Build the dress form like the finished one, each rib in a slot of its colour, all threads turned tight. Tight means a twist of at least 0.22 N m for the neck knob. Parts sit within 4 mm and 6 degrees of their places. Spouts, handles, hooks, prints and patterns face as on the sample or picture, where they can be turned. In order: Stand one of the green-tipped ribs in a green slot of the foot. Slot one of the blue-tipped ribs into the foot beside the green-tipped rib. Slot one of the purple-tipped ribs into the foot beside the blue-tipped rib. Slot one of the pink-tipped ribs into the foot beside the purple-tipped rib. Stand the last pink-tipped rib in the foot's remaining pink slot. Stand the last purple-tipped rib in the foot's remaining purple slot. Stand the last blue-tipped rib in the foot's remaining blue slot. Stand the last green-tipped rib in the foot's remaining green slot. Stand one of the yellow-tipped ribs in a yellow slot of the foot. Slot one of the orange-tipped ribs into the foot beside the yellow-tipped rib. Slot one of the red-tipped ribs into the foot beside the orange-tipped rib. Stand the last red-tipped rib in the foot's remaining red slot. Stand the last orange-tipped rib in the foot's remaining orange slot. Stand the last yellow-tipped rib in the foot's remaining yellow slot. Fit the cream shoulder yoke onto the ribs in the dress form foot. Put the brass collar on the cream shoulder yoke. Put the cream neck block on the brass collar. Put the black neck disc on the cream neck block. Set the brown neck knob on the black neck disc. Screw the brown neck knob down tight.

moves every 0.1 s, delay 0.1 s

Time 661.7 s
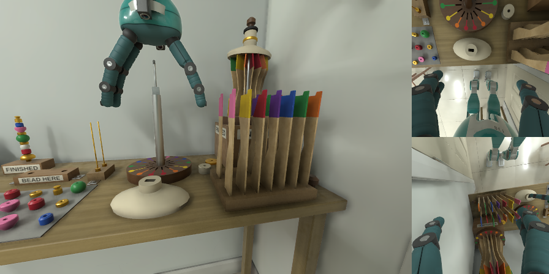C511 R558445316500600500400500492126t500425646i512574647m488574647e510422272 L478500310500600500600500509126t500575645i512426647m488426647e408459292 E495511

hold
R500496499 L500496500
R500488498501500500500e501489496 L500488500501500500500e502495499
R500479497e502480494 L500479499e503488497
R501471496502500500500e503475494 L501471499501500500500e504481495
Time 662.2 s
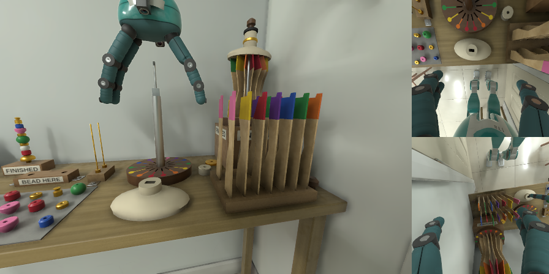C511 R558443315500600501400500492126t500425646i512574647m488574647e511423271 L478499309500600501600500508126t500575645i512426647m488426647e409461291 E495511

R501473498e504477496 L500473499501500500500e503479493
R500475499e504477495 L500476499501500500500e502477491
R500480499e504479495 L500480499e502478490
R500481500e504479494 L500481500e503478489
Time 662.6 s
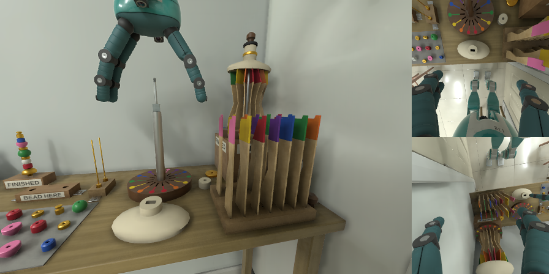C511 R559443313500600502400500492126t500425646i512574647m488574647e512424267 L478499307500600502600500509126t500575645i512426647m488426647e410463287 E495511

R500484502e506480494 L500483501e503479487
R500489504499500500500e506483494 L499489501499500500500e504482486
R500500506498500500500e505491498 L499501502498500500500e503492489
R500506506 L500507502498500500500
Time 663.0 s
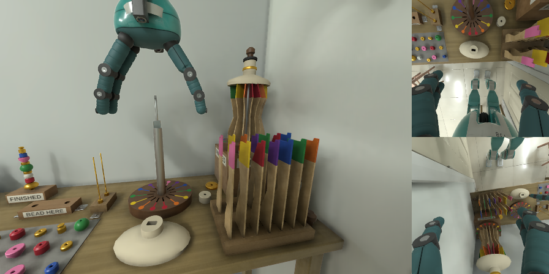C511 R559448312500600502400500492126t500425646i512574647m488574647e515426263 L478503307500600502600500509126t500575645i512426647m488426647e412465280 E495511

hold
R499499500500500500500
hold
Rt500501500i500499500m500499500
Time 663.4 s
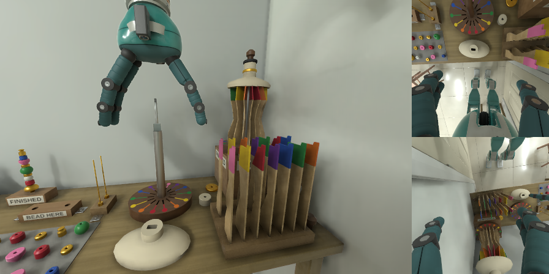C511 R558452313500600500400500492126t500425646i512574647m488574647e516429264 L478508307500600499600500509126t500575645i512426647m488426647e412468279 E495511

R501497499t500510500i500490500m500490500 L498493498e498492498
R500496500t500512500i500488500m500488500 L495486498e494482495
R500496500t500511499i500489499m500489499 L485483494e485475489
Rt500508499i500490499m500490499 L473483488e474477482
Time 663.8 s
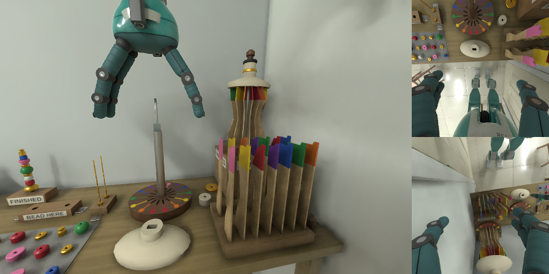C511 R559451313500600500400500492114t500433646i512565647m488565647e516428264 L478505306500600500600500509126t500575645i512426647m488426647e411464278 E495511

Rt500506500i500489500m500489500 L463485483e465485477
Rt500506500i500488500m500488500 L456488479
Rt500506500i500488500m500488500 L452492478
Rt500507500i500488500m500488500 L451492478
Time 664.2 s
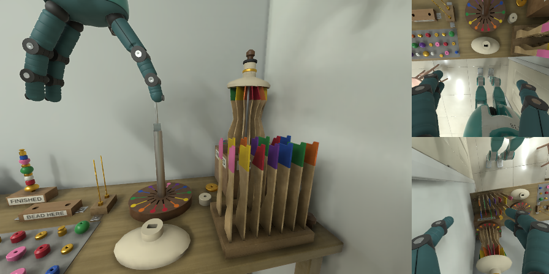C511 R559450313500600500400500492092t500442646i512552647m488552647e516428264 L463499300500600500600500509126t500575645i512426647m488426647e397457269 E495511

Rt500508500i500488500m500488500 L451494477
Rt500509500i500488500m500488500 L451494477500500500500
Rt500509500i500488500m500488500 L451495478
Rt500509500i500488500m500488500 L452495478
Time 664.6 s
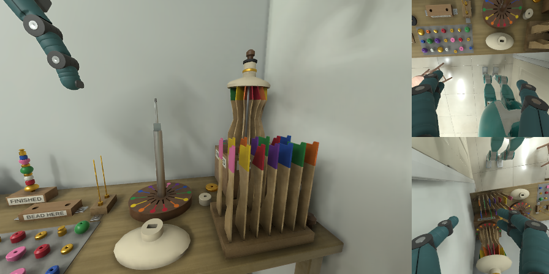C511 R559450313500600500400500492066t500453646i512536647m488536647e516428264 L439496288500600501600500509126t500575645i512426647m488426647e380457252 E495511

Rt500509500i500488500m500488500 L454495479
Rt500511500i500488500m500488500 L456496479500500500500e480493449
Rt500512500i500488500m500488500 L464497483
Rt500512500i500489500m500489500 L474497488
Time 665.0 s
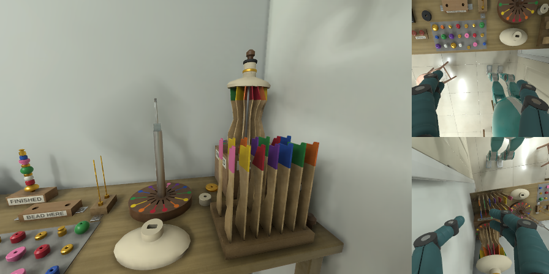C511 R559450313500600500400500492040t500465646i512522647m488522647e516428264 L420494279500600501600500509126t500575645i512426647m488426647e369456231 E495511

Rt500512500i500495500m500495500 L486499494
Rt500512500i500496500m500496500
Rt500512500
Rt500505498i500494498m500494498
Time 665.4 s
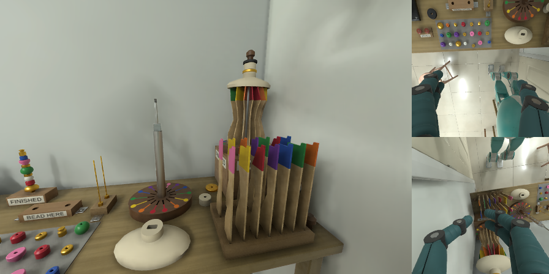C511 R559451313500600500400500492018t500479646i512514647m488514647e516428264 L414494277500600500600500509126t500575645i512426647m488426647e367455222 E495511

Rt500500499i500499500m500499500 L500500500
Rt500505499i500497499m500497499
Rt500513496i500492497m500492497
Rt500519492i500487494m500487494 B501503499
